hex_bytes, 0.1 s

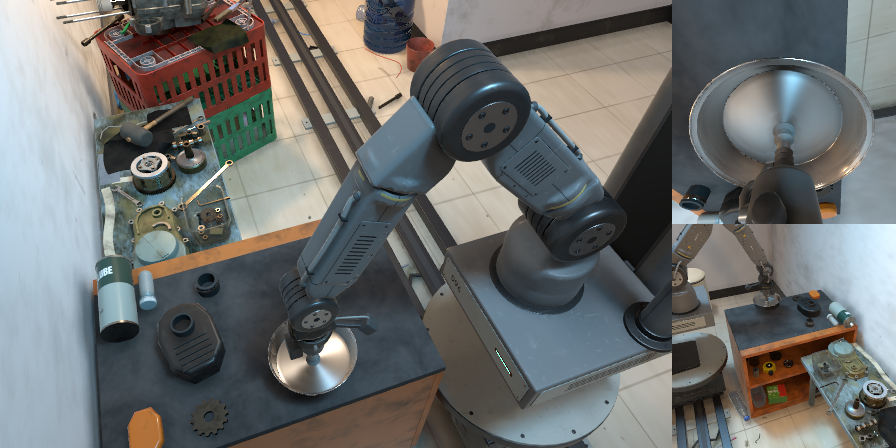R -38 826 388, 0 100 0, 33 0 -94, 0. Base. Camera 946, 0 77 64, 100 0 0

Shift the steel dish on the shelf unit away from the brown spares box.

800800800800800800FFF800800800
